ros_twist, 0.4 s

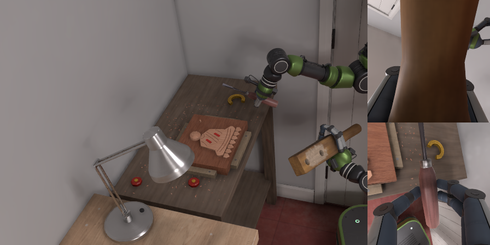R 570 -206 141, 27 -57 -78, -35 -81 48, 22, tips 0 -19 145, 12 19 145, -12 20 146. L 348 72 201, 38 -60 70, 70 -31 -64, 0, tips 0 3 142, 12 0 142, -12 -12 145. Base. Camera 517 1301 1275, 19 -76 -63, -98 -11 -16

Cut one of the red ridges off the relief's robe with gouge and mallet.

right_twist: {linear: {x: -0.001, y: 0.000, z: -0.072}, angular: {x: 0.00, y: 0.00, z: 0.00}}
right_gripper: {position: 0.007}
right_thumb: {thumb_x: 0.000, thumb_y: 0.000, thumb_z: 0.000}
right_index: {index_x: 0.000, index_y: 0.000, index_z: 0.000}
right_middle: {middle_x: 0.000, middle_y: 0.000, middle_z: 0.000}
left_twist: {linear: {x: -0.001, y: -0.001, z: -0.073}, angular: {x: 0.00, y: 0.00, z: 0.00}}
left_gripper: {position: 0.000}
left_thumb: {thumb_x: 0.000, thumb_y: 0.000, thumb_z: 0.000}
left_index: {index_x: 0.000, index_y: 0.000, index_z: 0.000}
left_middle: {middle_x: 0.000, middle_y: 0.000, middle_z: 0.000}
cmd_vel: {linear: {x: 0.000, y: 0.000}, angular: {z: 0.000}}
